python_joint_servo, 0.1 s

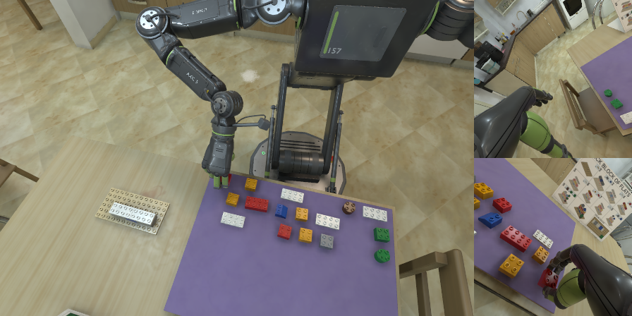R joints 35 79 -60 132 31 -63 72, 385 -313 47, 0 -1 -100, 99 -12 0, 26, tips 15 26 124, 24 67 126, 5 66 125, -10 40 59, -21 40 53. L joints 84 67 -55 120 74 -93 48, 446 285 305, 0 0 -100, -100 0 0, 96, tips 15 12 123, 21 -106 124, 4 -106 125, -13 -107 122, -28 -104 102. Torso joints 359. Base. Camera 746 -232 738, -53 -7 -85, -11 99 -1
right.servo_j([0.612, 1.387, -1.052, 2.304, 0.533, -1.097, 1.253])
right.gripper.move(0.026)
right.move_thumb(0.015, 0.026, 0.124)
right.move_index(0.024, 0.067, 0.126)
right.move_middle(0.005, 0.066, 0.125)
right.move_ring(-0.010, 0.040, 0.059)
right.move_little(-0.021, 0.040, 0.053)
left.servo_j([1.466, 1.169, -0.952, 2.099, 1.296, -1.628, 0.836])
left.gripper.move(0.096)
left.move_thumb(0.015, 0.012, 0.123)
left.move_index(0.021, -0.106, 0.124)
left.move_middle(0.004, -0.106, 0.125)
left.move_ring(-0.013, -0.107, 0.122)
left.move_little(-0.028, -0.104, 0.102)
torso.move(0.359)
base.move(0.000, 0.000, 0.000)

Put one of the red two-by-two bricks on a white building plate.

right.servo_j([0.631, 1.465, -1.023, 2.196, 0.659, -0.962, 1.137])
right.gripper.move(0.011)
right.move_thumb(0.018, 0.050, 0.117)
right.move_index(0.022, 0.053, 0.122)
right.move_middle(0.006, 0.055, 0.121)
right.move_ring(-0.010, 0.041, 0.057)
right.move_little(-0.021, 0.041, 0.052)
